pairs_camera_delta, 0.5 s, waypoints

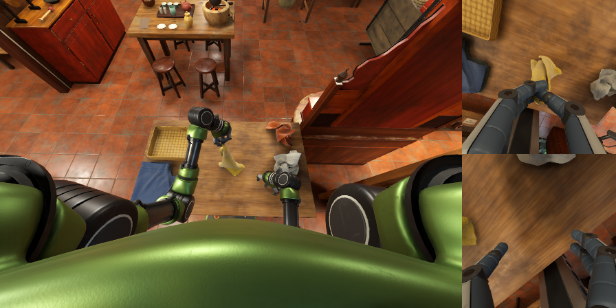R 204 180 876, 5 45 89, 76 56 -33, 100, tips 0 -59 145, 12 58 147, -12 58 147. L -43 -59 782, 0 41 91, 98 -19 9, 0, tips 0 0 143, 12 5 143, -12 -6 148. Base. Head 0 66. Camera 1811, 0 -41 -91

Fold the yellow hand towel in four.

R: position x=+0 y=+0 z=+0 grip=-1 thumb thumb_x=+0 thumb_y=+0 thumb_z=+0 index index_x=+0 index_y=+1 index_z=+0 middle middle_x=+0 middle_y=+1 middle_z=+0 | L: position x=-79 y=+29 z=+62 rotation rx=+0.0 ry=-4.1 rz=-9.0 grip=+1 thumb thumb_x=+0 thumb_y=-29 thumb_z=-21 index index_x=+0 index_y=+18 index_z=-12 middle middle_x=+0 middle_y=+30 middle_z=-18 | base forward=+0 left=+0 turn_left=+0.0 | head pan=+0.1 tilt=+0.0
